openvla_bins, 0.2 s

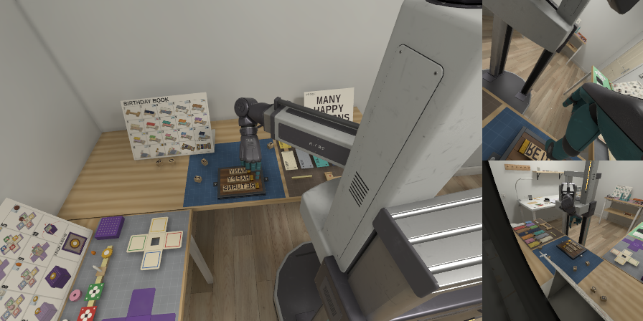R 56 30 898, 8 69 72, 5 72 -69, 43, tips 15 5 122, 15 90 122, 6 36 87, -8 31 78, -18 32 70. Base. Camera 848, -8 -69 -72

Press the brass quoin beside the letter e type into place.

done
